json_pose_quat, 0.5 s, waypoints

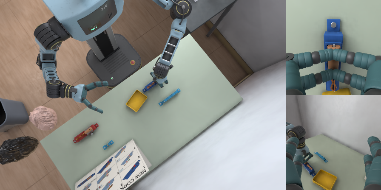R 420 -222 331, 74 67 -8, 67 -74 4, 112, tips 19 -66 131, 19 66 131, -19 66 131, -19 -66 131. L 481 94 32, 1 1 -100, 100 -2 1, 0, tips 19 4 105, 19 -5 105, -19 -5 106, -19 5 106. Base. Camera 625 -145 1221, -11 8 -99, 62 78 0
{"right": {"position": [0.420, -0.222, 0.331], "rotation": [0.231, -0.681, -0.277, -0.637], "gripper": 0.112, "thumb": [0.019, -0.066, 0.131], "index": [0.019, 0.066, 0.131], "middle": [-0.019, 0.066, 0.131], "ring": [-0.019, -0.066, 0.131]}, "left": {"position": [0.481, 0.094, 0.032], "rotation": [0.001, -0.716, -0.698, -0.006], "gripper": 0.000, "thumb": [0.019, 0.004, 0.105], "index": [0.019, -0.005, 0.105], "middle": [-0.019, -0.005, 0.106], "ring": [-0.019, 0.005, 0.106]}, "base": [0.000, 0.000, 0.000]}

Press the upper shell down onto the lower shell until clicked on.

{"right": {"position": [0.424, -0.221, 0.330], "rotation": [0.231, -0.682, -0.277, -0.636]}, "left": {"position": [0.481, 0.095, 0.034], "rotation": [0.008, -0.716, -0.698, -0.007], "thumb": [0.019, -0.007, 0.097], "index": [0.019, 0.013, 0.091], "middle": [-0.019, 0.012, 0.091], "ring": [-0.019, -0.012, 0.091]}}
